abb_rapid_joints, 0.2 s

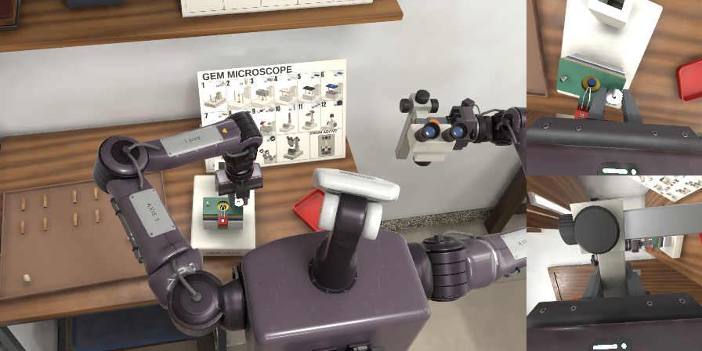R joints 39 80 -34 80 -64 79 120, 484 -348 346, 15 99 0, 0 0 -100, 30. L joints 104 25 -111 99 -73 10 168, 474 84 142, 0 0 -100, 8 -100 0, 23. Torso joints 830. Base. Camera -357 224 1404, 58 -14 -81, -17 -98 4
T_ROB_R: MoveAbsJ [39.4,79.6,-34.5,80.1,-63.5,79.3,119.6], vmax, fine, tool0;
T_ROB_R: g_MoveTo 29.7;
T_ROB_L: MoveAbsJ [104.2,25.5,-110.7,99.4,-73.2,10.0,167.8], vmax, fine, tool0;
T_ROB_L: g_MoveTo 23.1;
Set_torso [829.5];
Set_base [0.0,0.0,0.0];

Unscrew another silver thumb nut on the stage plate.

T_ROB_R: MoveAbsJ [38.4,79.4,-32.8,80.3,-64.2,79.1,119.7], vmax, fine, tool0;
T_ROB_R: g_MoveTo 0.0;
T_ROB_L: MoveAbsJ [104.3,25.6,-110.8,99.6,-73.2,10.0,166.9], vmax, fine, tool0;
T_ROB_L: g_MoveTo 0.4;
Set_base [-0.1,0.2,0.0];
